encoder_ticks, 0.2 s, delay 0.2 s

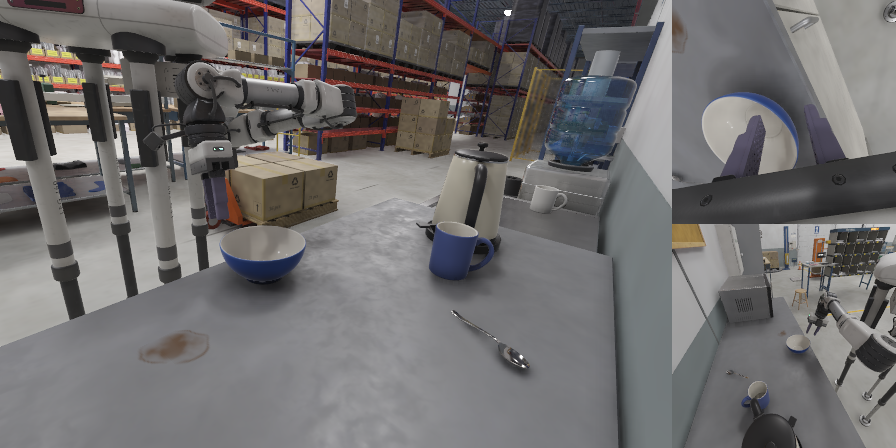R joints 17 106 76 125 86 90 6, 319 -426 104, 15 -26 -95, -47 83 -30, 40. Torso joints 606. Camera 452 -1009 321, 14 92 -37, 99 -11 8
2239,3252,2912,3474,3030,3071,2118,40,606

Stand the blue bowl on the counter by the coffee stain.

2185,3240,2905,3496,3033,3067,2149,40,606
